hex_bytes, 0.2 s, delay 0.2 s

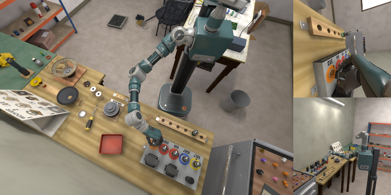R 54 808 96, 5 78 -62, 100 -2 5, 23, tips 13 27 124, 24 65 126, 6 64 126, -10 43 56, -22 42 51. Base. Camera 891, 1 90 44, 100 -1 0

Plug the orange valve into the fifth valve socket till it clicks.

7E88037DE800800800B717FE7F180180581A7FF801819803800800800800800800800800800
